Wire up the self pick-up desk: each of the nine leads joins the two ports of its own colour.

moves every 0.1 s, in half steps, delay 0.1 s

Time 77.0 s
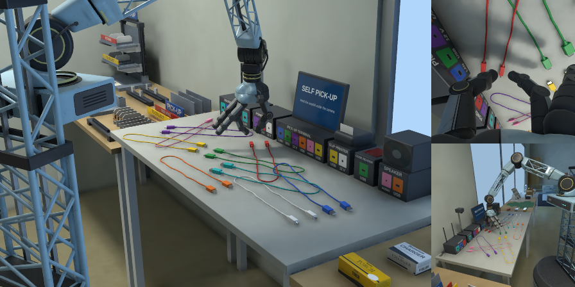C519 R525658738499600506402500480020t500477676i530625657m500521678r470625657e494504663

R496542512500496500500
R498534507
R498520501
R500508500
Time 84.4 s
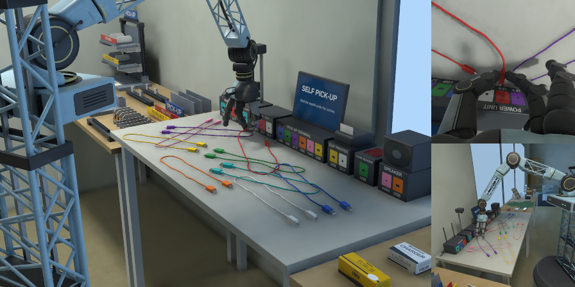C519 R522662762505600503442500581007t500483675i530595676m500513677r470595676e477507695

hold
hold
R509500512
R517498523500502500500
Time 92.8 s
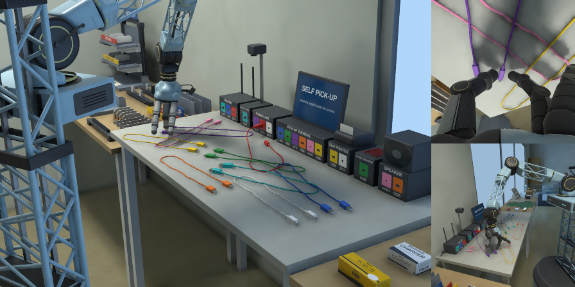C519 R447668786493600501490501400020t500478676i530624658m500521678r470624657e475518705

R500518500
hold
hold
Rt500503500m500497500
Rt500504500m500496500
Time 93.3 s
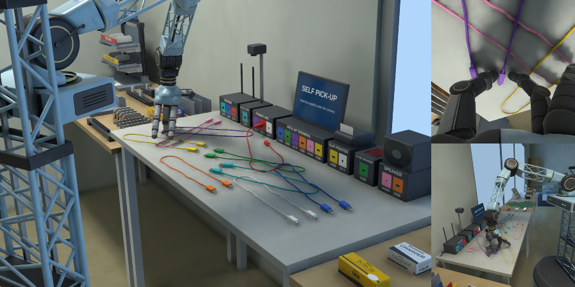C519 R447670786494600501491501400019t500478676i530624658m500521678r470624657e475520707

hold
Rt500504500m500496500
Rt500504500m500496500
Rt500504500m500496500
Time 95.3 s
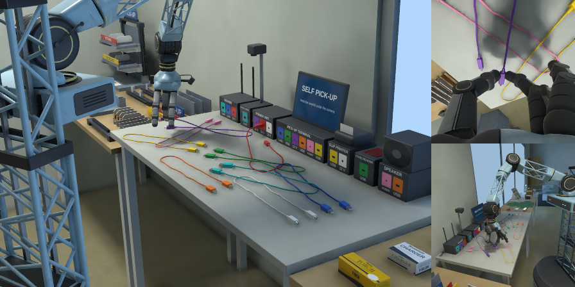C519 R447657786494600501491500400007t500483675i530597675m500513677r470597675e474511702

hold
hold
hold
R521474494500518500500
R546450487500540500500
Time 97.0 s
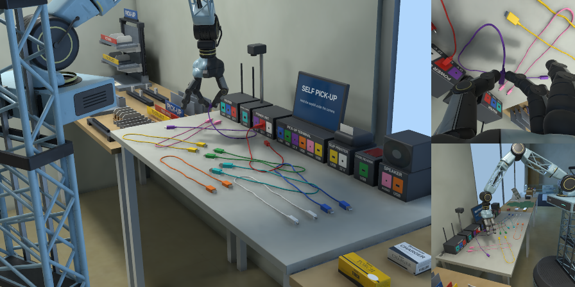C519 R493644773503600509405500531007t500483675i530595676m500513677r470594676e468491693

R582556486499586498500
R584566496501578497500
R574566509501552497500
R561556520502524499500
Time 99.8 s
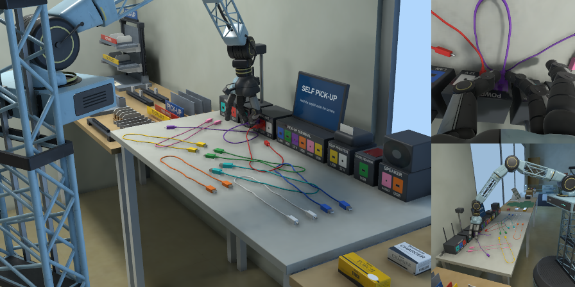C519 R524662778508600505442501582006t500484675i530595676m500513677r470596676e474514703

R513500506
R514498508
R515498507502500499500
R515498507
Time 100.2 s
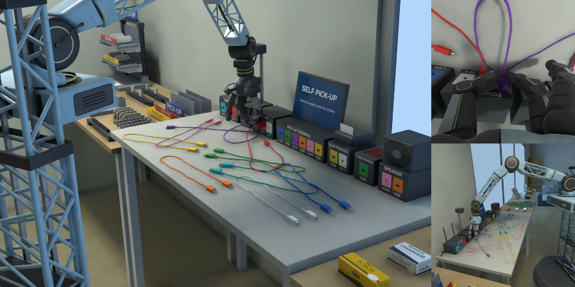C519 R525662779508600505442501581006t500484674i530594676m500513677r470595676e475515703

R515498507
hold
R508498505
R503498503
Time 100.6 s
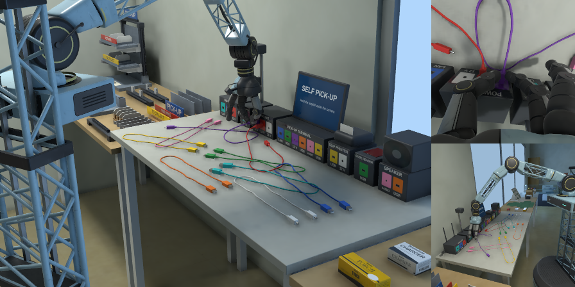C519 R526662779508600505441500581006t500484674i530594676m500513677r470595676e475515703

R500498500
R497498499
hold
hold
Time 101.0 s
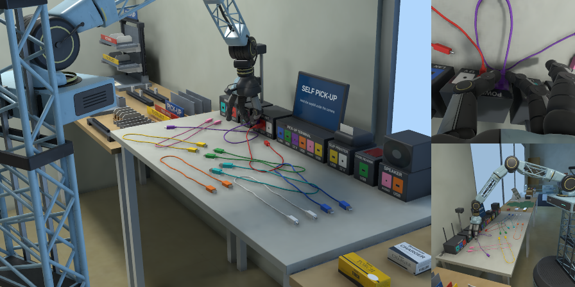C519 R525662779508600505441500581006t500484674i530594676m500513677r470595675e475514703

Rt500522489m500466481
Rt500508497m500487495
Rt500499500m500500501
Rm500501500
hold
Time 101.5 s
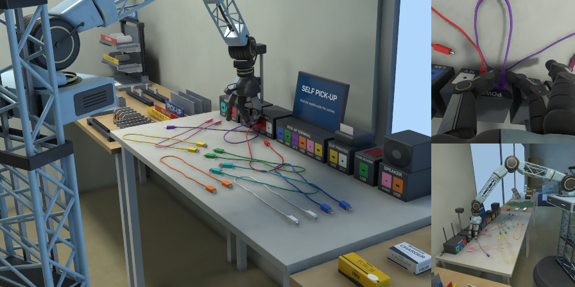C519 R525662779508600505442500581010t500482675i530594676m500515678r470595676e475514703

Rt500500499m500500499
Rt500498499i500502499m500502499r500502499
Rt500497499m500503499r500503499
Rt500497500
Rt500499500r500503499
R497496499t500501500r500502499
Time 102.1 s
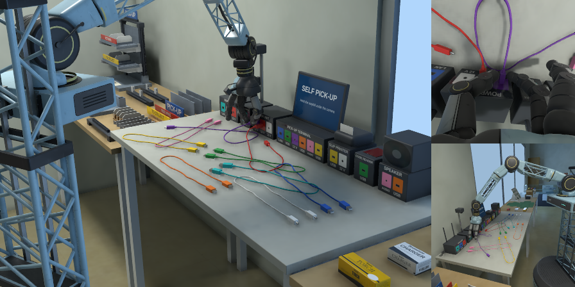C519 R525662779508600505442500581016t500479674i530596675m500518677r470597675e475514703

R492482495
R481464490500500500500m500499500
R464442490500496500500t500499501i500510495m500501501r500508495
R449430500499494503500t500498501i500515492r500516491
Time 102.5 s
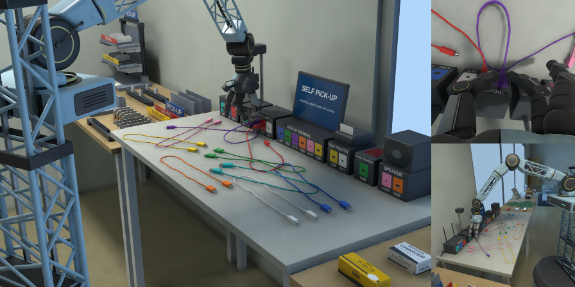C519 R523657777508599506442500581015t500480674i530596675m500518677r470599674e474510702

R438434534499490503500i500521487m500502501r500516490
R433452568497486503500t500498501r500514491
R431474594497482503500i500511492r500512491
R432490602497482503500i500507495r500509493
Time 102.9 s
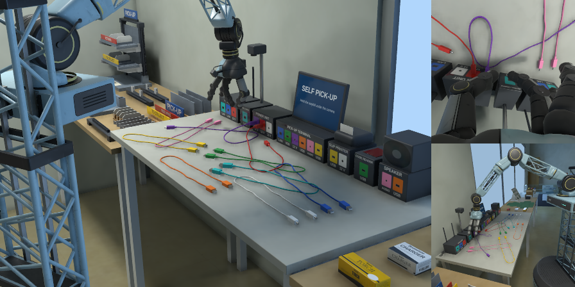C519 R509645789506600505434500575019t500478675i530617662m500520678r470619662e466502705

R435508599499482503500i500505496m500501500
R438524596499484503500i500504497r500502498
R448542577498488501500i500503497
R460550560500490500500r500503497
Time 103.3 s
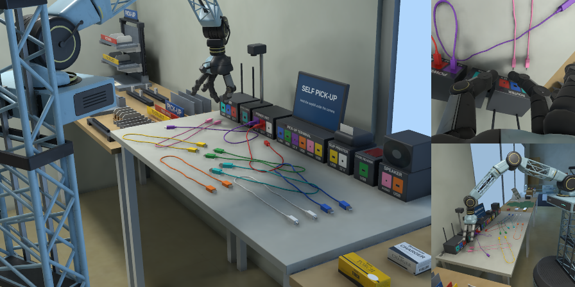C519 R496649808504600504426500568020t500478676i530623658m500521678r470622659e460513716

R478552534
R491546516502496499500
R499530503r500504496
Ri500500501
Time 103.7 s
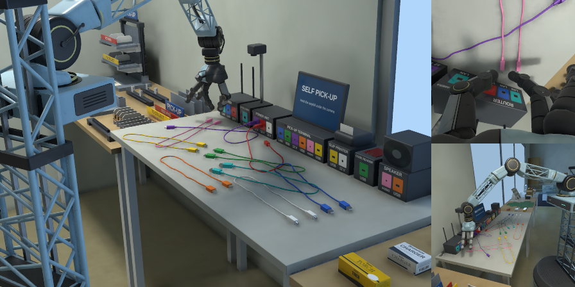C519 R493658812504600504424500565020t500478676i530624657m500521678r470622659e459522721

hold
Ri500500501
hold
R502508499
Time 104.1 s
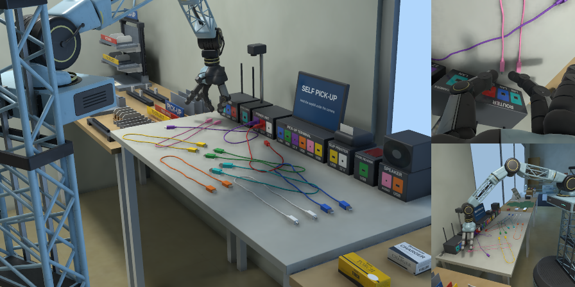C519 R493658812504600505424500565020t500478676i530624658m500521678r470622659e459521721

R504526499i500501499
R504544500501500502500
R503552501
R502548499
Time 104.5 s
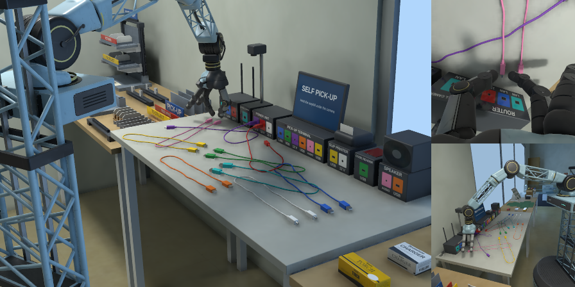C519 R494666812503600505424499565020t500478676i530623658m500521678r470622659e460527722

R500538500
R499526498
hold
hold
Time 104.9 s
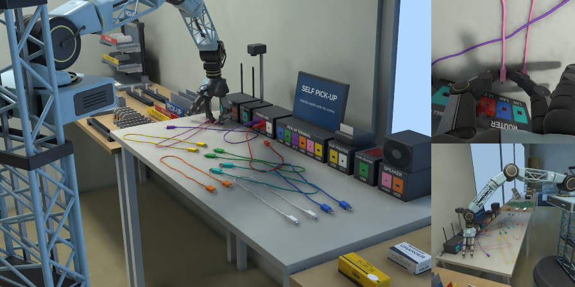C519 R494670812504600505424500565019t500478675i530623658m500521678r470622659e460531723

hold
Rt500502501m500497500r500503498
Rt500503501m500496500
Rm500496500
Rt500504500m500495500
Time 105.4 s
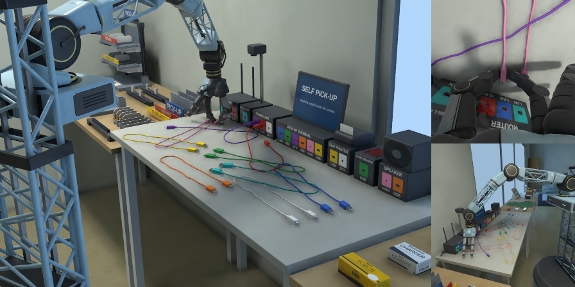C519 R494670812504600505424500565015t500480676i530623658m500518678r470624657e460531723

Rt500505500m500495500
Rt500505500m500495500
Rt500501500m500499500
Rt500504498i500500499m500493497r500498502
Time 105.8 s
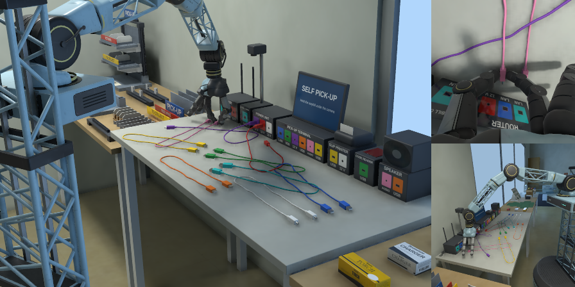C519 R495670812504600505424500565010t500481676i530623658m500515679r470625657e460531723

Rt500509496i500496503m500487494r500493506
Rt500512495i500492506m500483492
Ri500493506r500492506
R498504501i500495504r500492506
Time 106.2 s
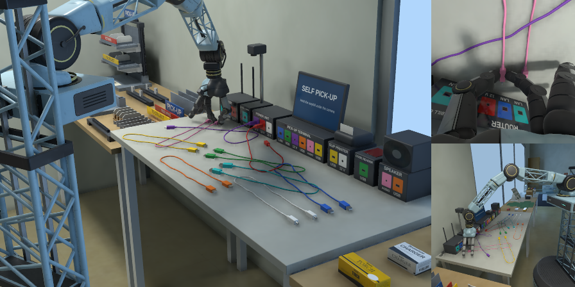C519 R494670812504600505424500565008t500482675i530612667m500513677r470618663e460531723

R491494499i500497502r500492506
R480476497r500492505
R468454495500492500500i500498502r500492505
R459436494500480500500i500497502r500492505
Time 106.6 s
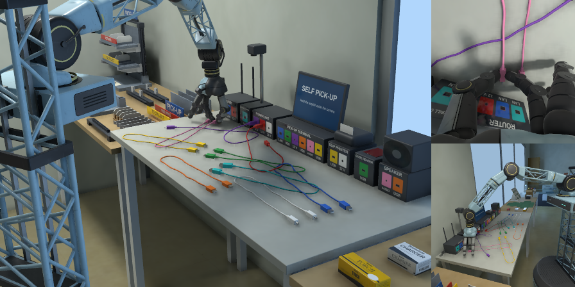C519 R491666812504600505423500564007t500483675i530609669m500513677r470608669e459525722

R450440491500468500500i500498501r500492505
R438452489500460500500i500499501r500492505
R427468489500454500500
R423484488498450501500
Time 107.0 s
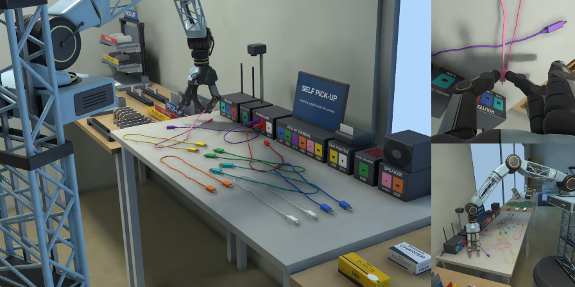C519 R479656810503600506409500541007t500483675i530605672m500513677r470599675e457513719

R420496487498446501500
R420502485498444501500
R418500486501442502500
R418500486501442502500
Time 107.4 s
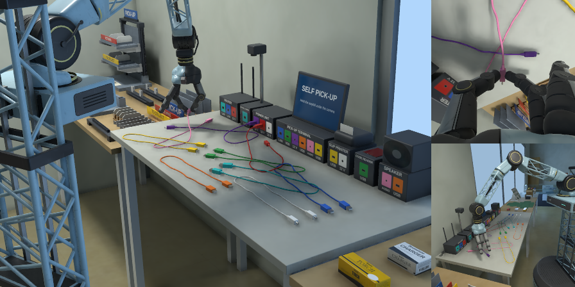C519 R462656807500600506400500503007t500483675i530606672m500513677r470598676e455509718

R420500485500442500500
R418500486500442500500
R418500486498444501500
R420502485498446501500
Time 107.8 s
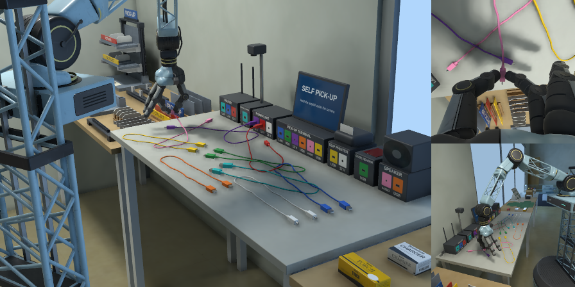C519 R446656804498600506407501463007t500483675i530606672m500513677r470598676e454506718

R426514489501450502500
R432534489501456502500
R445552491500462500500
R459562492498470501500e502546523
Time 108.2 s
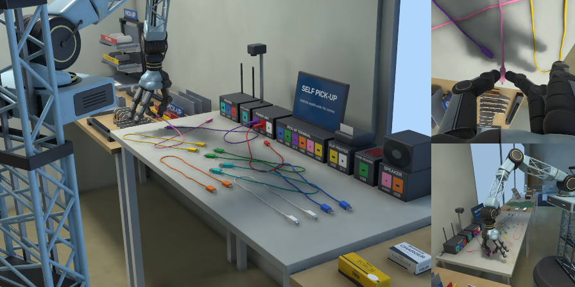C519 R432662802496600505424500435007t500483675i530606672m500513677r470598676e452510720

R473554495500480500500e504542518
R486542497501492502500e500530513
R493524498e496514508
Re501506502
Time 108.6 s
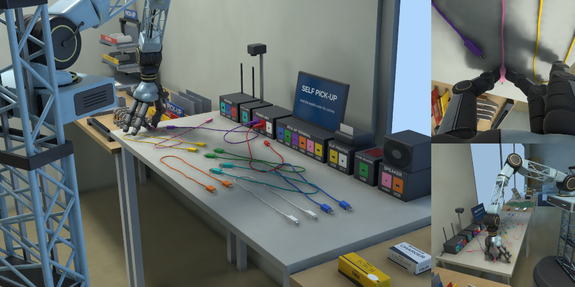C519 R428670802495600504430500429007t500483675i530606672m500513677r470598676e452516723

hold
hold
hold
R500500500
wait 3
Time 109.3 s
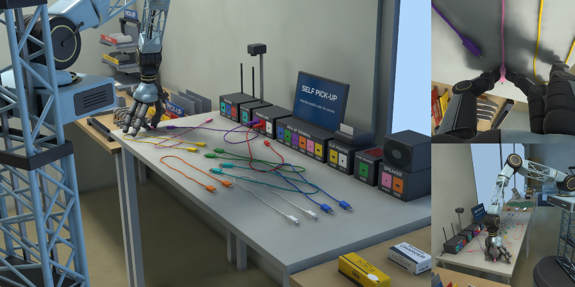C519 R428670802495600504430500429007t500483675i530606672m500513677r470598676e452516723

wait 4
Rt500507498i500501499m500489496
Rt500502499m500497499
R499502498t500499500i500501500m500501500
hold
Rt500499500i500503498m500500499
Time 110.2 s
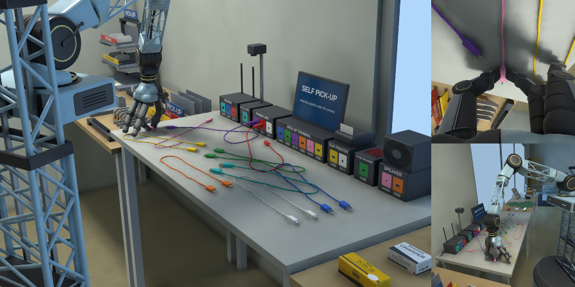C519 R428670802495600504430500429010t500482675i530604673m500515678r470598676e452516723

Rt500498500m500500499
Rt500496500i500499501m500502499
Rt500495500i500499501m500503500
Ri500500501
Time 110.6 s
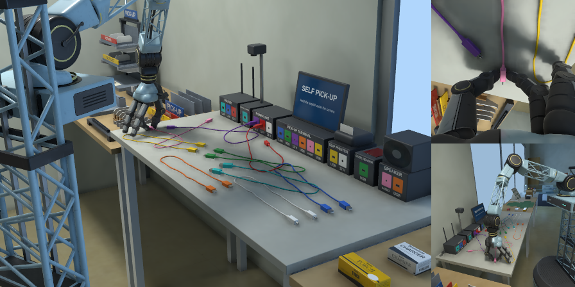C519 R428671801495600504430500429013t500481675i530606672m500517677r470598676e452516723

Rt500495500m500501500
R500498500t500496501
R500480500
R505456502500504500500t500499501i500502499r500502499
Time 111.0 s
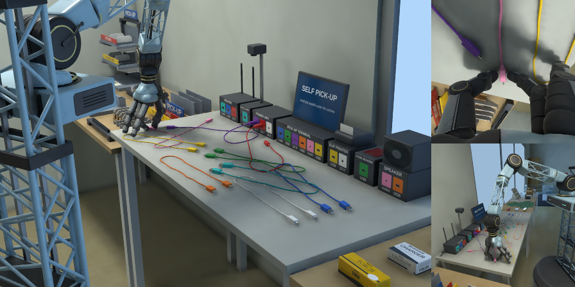C519 R428670801495600504430500429018t500476675i530606672m500518677r470598676e452515723

R527434509500516500500t500501501i500509494m500502501r500514492
R551426517500532500500i500507495r500515491
R577428524500552500500i500513490m500502501r500514491
R592434530500568500500i500509493r500509493
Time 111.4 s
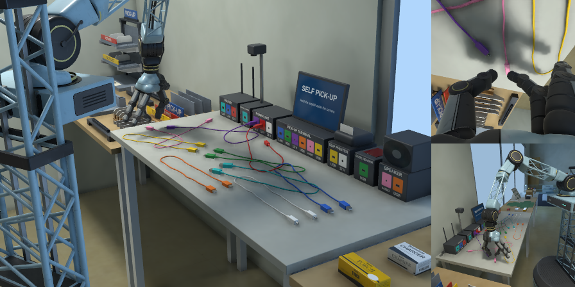C519 R435657804496600505420500441020t500477676i530610669m500520678r470610669e453507718

R600444533498580501500m500501500r500509493
R607456535497584499500r500509492
R610474536499586498500i500505496r500508493
R612490537499584498500i500505496
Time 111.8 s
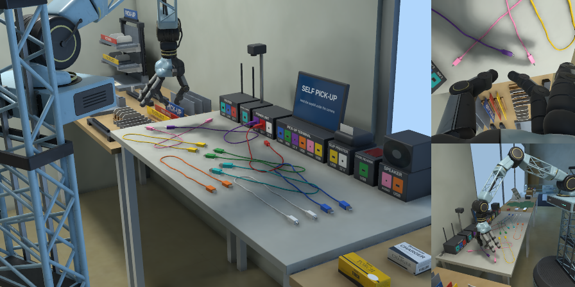C519 R456647810499600506400500493020t500477676i530616664m500520678r470621660e453505717

R612510537500580500500i500505496
R608524537500572500500i500505495
R590540530499558498500i500505496
R569546523501542497500
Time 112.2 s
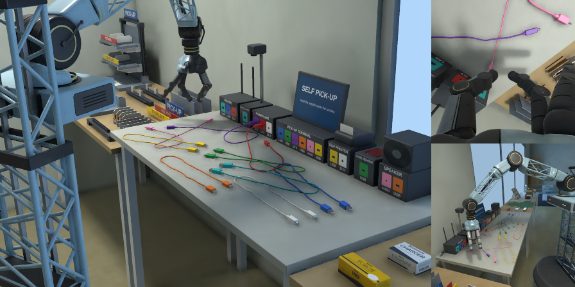C519 R478649818502600505411499546020t500477676i530621661m500521678r470624657e455517722

R539550513501526497500
R517546504501512497500i500504496
R503528501501504497500
R500510500
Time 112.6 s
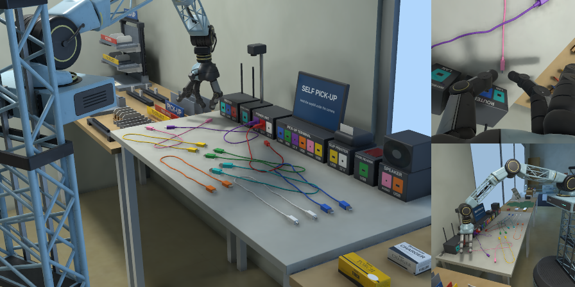C519 R485658820503600504420500560020t500477676i530622659m500521678r470624657e455525725

Ri500504496
R499500498i500503497
hold
R500510500500498500500
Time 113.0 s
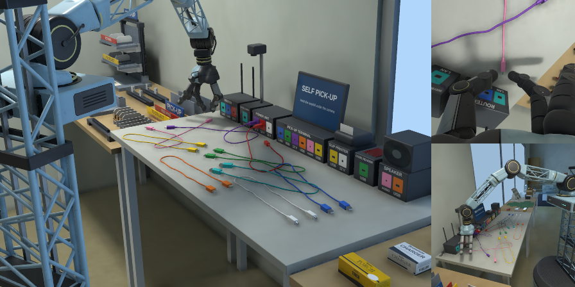C519 R485659820504600504420500560020t500477676i530621660m500521678r470624657e455525725

R500526500500496500500i500503497
R500544500
R498552501500498500500
R499546498502498499500i500503497
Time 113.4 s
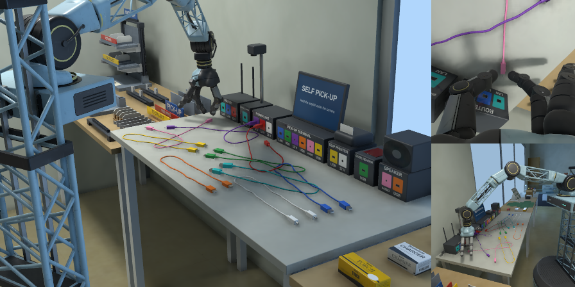C519 R485665820503600504419500559020t500477676i530620661m500521678r470624657e455531727

R500534500
R501520497i500503497
R500508500i500503497
Ri500503497
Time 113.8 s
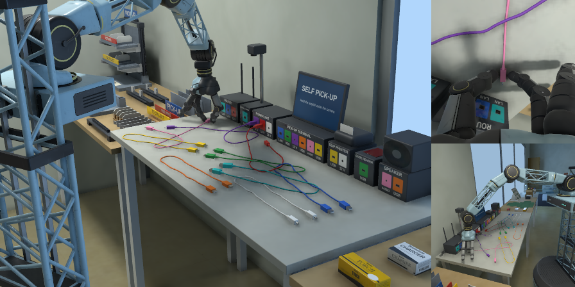C519 R485670820504600505419500558020t500478676i530618663m500521678r470624657e455533727

Ri500503497
hold
Rt500501500i500509493m500498500
R500508500501500502500t500504500m500495500
hold
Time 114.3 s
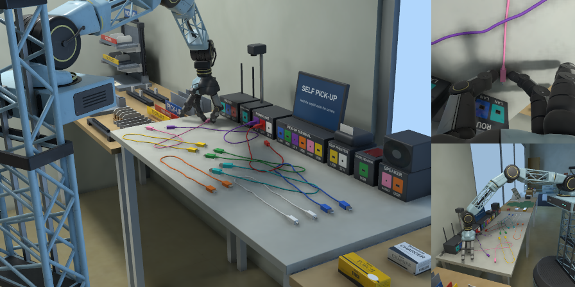C519 R485670820504600505419501558018t500478676i530620661m500519678r470624657e455533727

Rt500504500m500495500
Rt500504500m500495500
Rt500504500m500495500
Rt500504500m500495500
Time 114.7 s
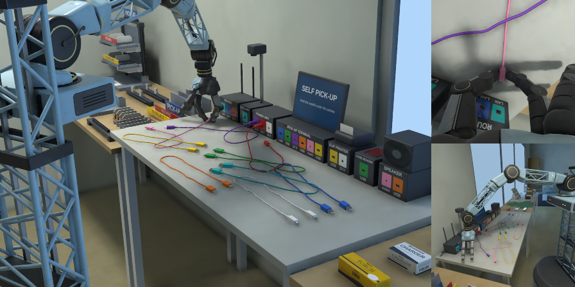C519 R486670820504600505419501558010t500480676i530623658m500514678r470624657e455533727

Rt500502499i500501499m500496498
Rt500507497i500498502m500490495r500495505
Rt500511495i500494505m500484492r500493506
Ri500491507r500493506
R496504501t500511496i500490507r500492506
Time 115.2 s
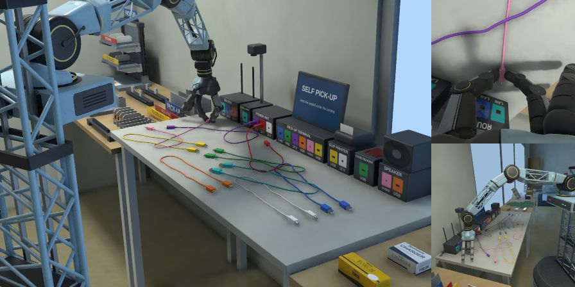C519 R486670820504600505419501558008t500480675i530621660m500512677r470621660e455533727

R496500501i500493505r500492506
R492482501r500492506
R487462499501496502500i500501499r500492505
R480438499500480500500r500492505
